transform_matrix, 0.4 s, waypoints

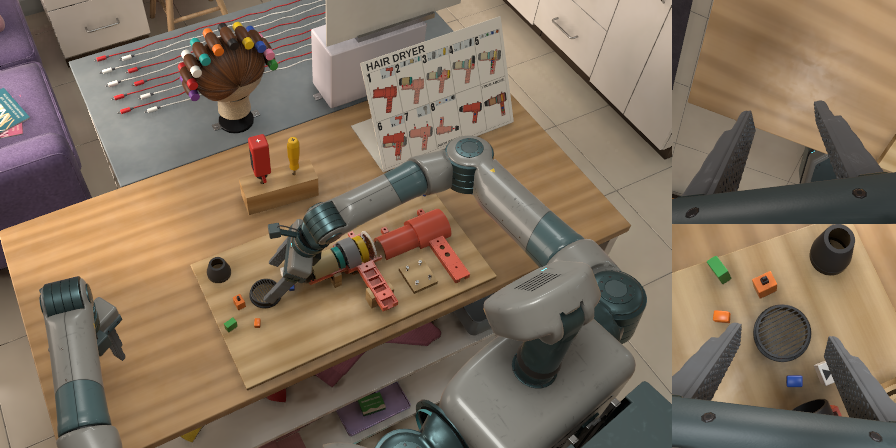R 644 119 80, 31 35 -88, 76 -65 0, 88. L 618 526 181, 0 0 -100, 35 -94 0, 63. Base. Camera -149 546 1502, 47 -36 -80, -61 -80 0
right matrix: 0.578 0.757 0.307 0.644 0.669 -0.654 0.353 0.119 0.468 0.001 -0.884 0.080; gripper: 0.088
left matrix: 0.938 0.346 -0.003 0.618 0.346 -0.938 0.002 0.526 -0.002 -0.003 -1.000 0.181; gripper: 0.063
base: 0.000 0.000 0.000

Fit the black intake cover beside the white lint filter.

right matrix: 0.578 0.756 0.307 0.655 0.668 -0.655 0.354 0.133 0.469 0.000 -0.883 0.034
left matrix: 0.938 0.346 -0.003 0.618 0.346 -0.938 0.002 0.526 -0.002 -0.003 -1.000 0.180
